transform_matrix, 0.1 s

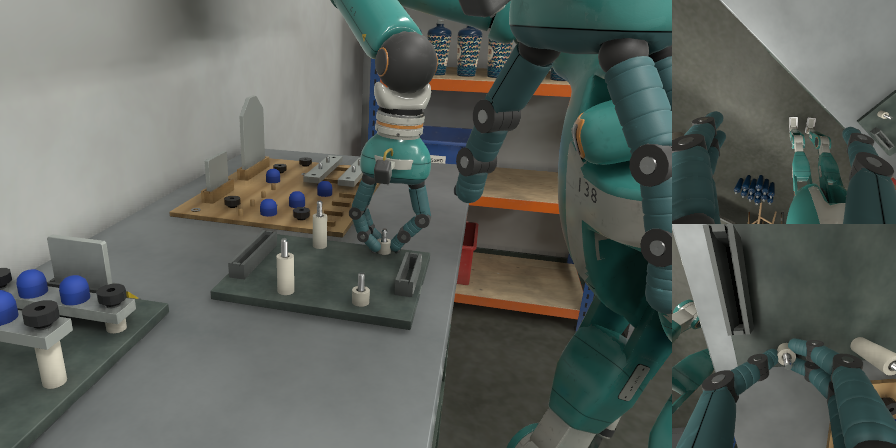R 375 -166 885, 4 -4 -100, 76 -64 6, 8, tips 0 -13 144, 12 13 146, -12 11 146. L 508 232 1076, 0 0 -100, 0 -100 0, 126, tips 0 75 145, 12 -74 147, -12 -74 147. Base. Camera 736 435 1180, -40 -84 -36, -91 42 2
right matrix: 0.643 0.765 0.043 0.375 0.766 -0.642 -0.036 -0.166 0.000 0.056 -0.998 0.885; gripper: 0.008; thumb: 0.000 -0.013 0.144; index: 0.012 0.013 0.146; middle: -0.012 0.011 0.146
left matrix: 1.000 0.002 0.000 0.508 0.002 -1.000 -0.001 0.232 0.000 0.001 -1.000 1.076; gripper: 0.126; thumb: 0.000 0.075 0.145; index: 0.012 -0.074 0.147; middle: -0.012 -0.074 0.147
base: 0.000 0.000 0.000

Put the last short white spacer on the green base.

right matrix: 0.644 0.764 0.043 0.375 0.765 -0.643 -0.036 -0.166 0.000 0.056 -0.998 0.881; gripper: 0.000; thumb: 0.000 -0.003 0.140; index: 0.012 0.004 0.143; middle: -0.012 0.002 0.143
